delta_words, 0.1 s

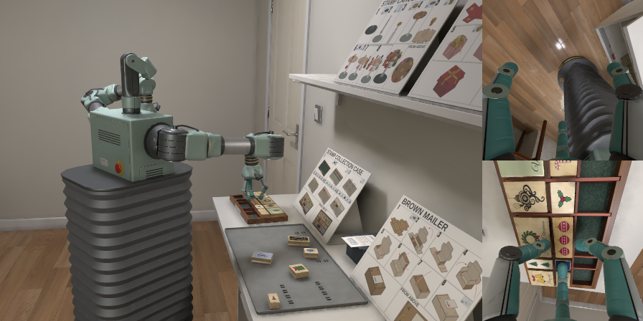R 68 633 1822, 8 100 2, -96 8 26, 45, tips 0 -30 147, 27 15 147, -26 15 146. L -420 394 1956, 0 100 0, 100 0 9, 142, tips 0 82 147, 71 -41 147, -71 -41 147. Base. Camera 1507, 0 25 97, 100 -2 0

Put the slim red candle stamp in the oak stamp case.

R right 1 up 17 near 25 ccw 1 close 6t500502500i498499500m502499500 L right 0 B500500500
